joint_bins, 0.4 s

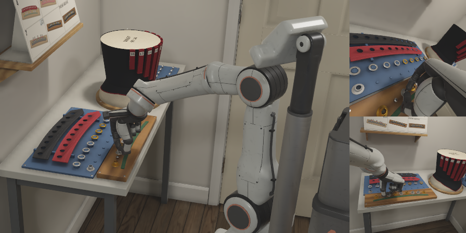R joints 13 -4 121 -41 36 39, 576 -168 17, 0 0 -100, 78 -63 0, 0, tips 24 52 155, 26 80 157, 9 64 90, -14 60 80, -31 60 73. Torso joints 279. Base. Camera -259 1199 955, 38 -81 -45, -89 -45 6

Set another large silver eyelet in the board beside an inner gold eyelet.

127 126 126 129 133 124 4 127 117 133 126 139 133 128 128 128 128 127 128 128 128 128 128 128 128 128
